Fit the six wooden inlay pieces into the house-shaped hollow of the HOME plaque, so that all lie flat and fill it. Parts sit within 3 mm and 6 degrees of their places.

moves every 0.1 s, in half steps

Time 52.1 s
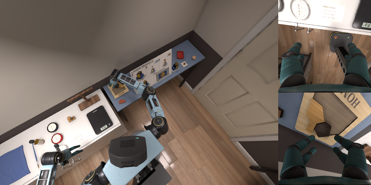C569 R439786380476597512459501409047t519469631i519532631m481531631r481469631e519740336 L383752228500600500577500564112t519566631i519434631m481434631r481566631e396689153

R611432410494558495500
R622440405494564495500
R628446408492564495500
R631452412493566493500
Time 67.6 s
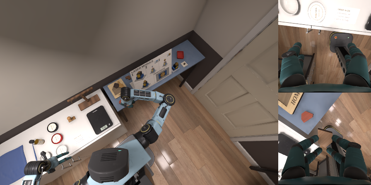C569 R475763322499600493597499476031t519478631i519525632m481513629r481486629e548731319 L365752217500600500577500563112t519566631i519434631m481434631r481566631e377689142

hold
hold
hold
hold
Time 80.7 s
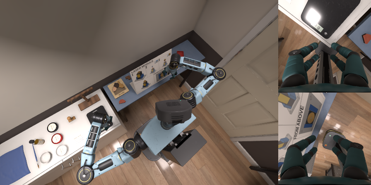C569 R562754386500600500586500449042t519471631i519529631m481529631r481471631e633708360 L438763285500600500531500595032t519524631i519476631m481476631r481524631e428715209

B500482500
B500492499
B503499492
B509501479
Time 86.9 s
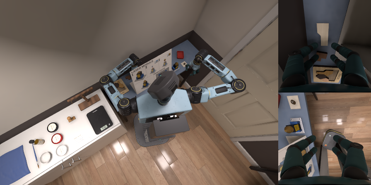C569 R608754395500600500551500414042t519471631i519529631m481529631r481471631e659708337 L483790410494600495562500422032t519524631i519476631m481476631r481524631e436733355

hold
L499510498
L497524500502500499500
L497538500
L497546500
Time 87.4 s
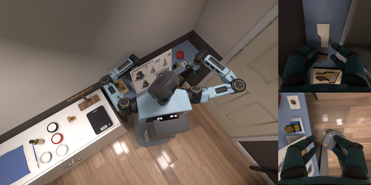C569 R608754395500600500551500414042t519471631i519529631m481529631r481471631e659708337 L483792411495600496562500422032t519524631i519476631m481476631r481524631e436734355

L499544498
L499536498
L500524497
hold
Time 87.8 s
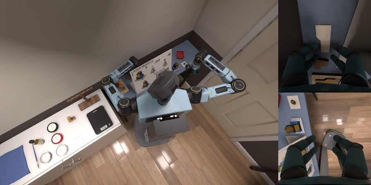C569 R608754395500600500551500414042t519471631i519529631m481529631r481471631e659708337 L483800411495600496562500422032t519524631i519476631m481476631r481524631e437737354

hold
hold
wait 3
L496498498
hold
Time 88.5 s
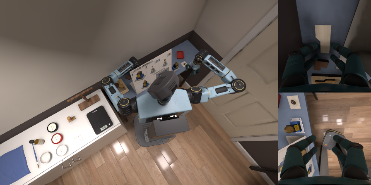C569 R608754395500600500551500414042t519471631i519529631m481529631r481471631e659708337 L483800411495600496562500422032t519524631i519476631m481476631r481524631e437737354

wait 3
L499500498
L500502497
L500504497
L500506497
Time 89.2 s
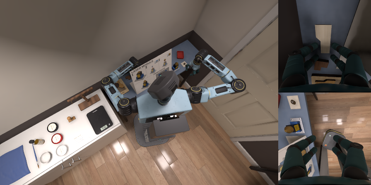C569 R608754395500600500551500414042t519471631i519529631m481529631r481471631e659708337 L483800411495600496562500422032t519524631i519476631m481476631r481524631e437737354

L499506498
L499506498
L499498498
hold
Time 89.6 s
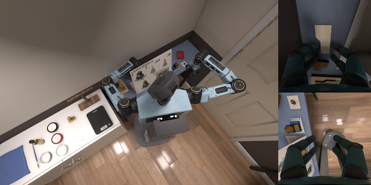C569 R608754394500600500551500414042t519471631i519529631m481529631r481471631e659708338 L483801411495600496562500422032t519524631i519476631m481476631r481524631e437737354

hold
hold
Li500499500
hold
Lt500489500i500512500m500512500r500488500
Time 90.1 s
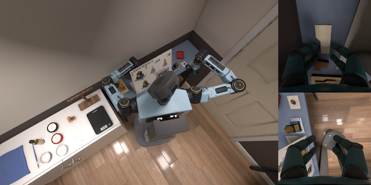C569 R608754395500600500551500414042t519471631i519529631m481529631r481471631e659708337 L483801411495600496562500422032t519524631i519476631m481476631r481524631e437737354

L499496498i500512500
Lt500494500i500506500m500506500r500494500
Lt500498499i500505498m500504498r500496498
Lt500496498i500509496m500505497r500495497
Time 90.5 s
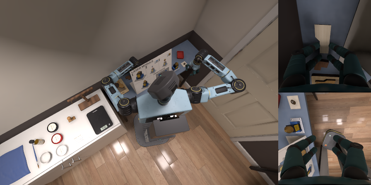C569 R608754395500600500551500414042t519471631i519529631m481529631r481471631e659708337 L483800411495600496562500422020t519518631i519482632m481486630r481514631e437737354

hold
Lt500493498i500510497m500506498r500494498
hold
hold
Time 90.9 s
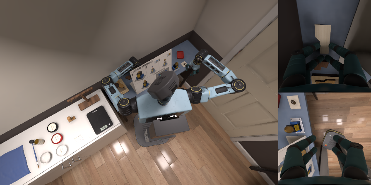C569 R608754395500600500551500414042t519471631i519529631m481529631r481471631e659708337 L483800411495600496562500422019t519517631i519482631m481492628r481508628e437737354

hold
L499478498
L496458495
L482438478
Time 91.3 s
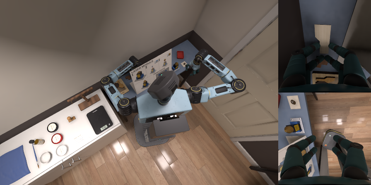C569 R608754395500600500551500414042t519471631i519529631m481529631r481471631e659708337 L482796411495600496562500422019t519517631i519482631m481492628r481508628e436736354

L463432458
L440434436502500499500
L426442419
L418454407
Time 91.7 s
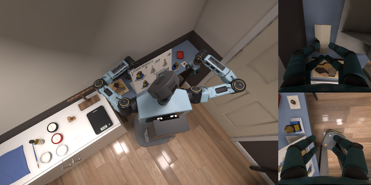C569 R608754395500600500551500414042t519471631i519529631m481529631r481471631e659708337 L475787403495600498562501421019t519517631i519482631m481492628r481508628e426731347

L416464401499502498500
L420478393
L424490389499504498500
L432504382497504500500
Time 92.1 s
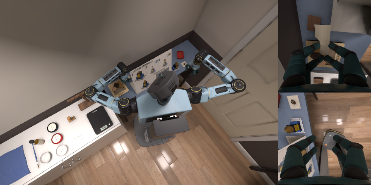C569 R608754395500600500551500414042t519471631i519529631m481529631r481471631e659708337 L462782386496600498561501421019t519517631i519482631m481492628r481508628e414727329

L439516382497506500500
L446532387497506497500
L455546397497506497500
L469556427
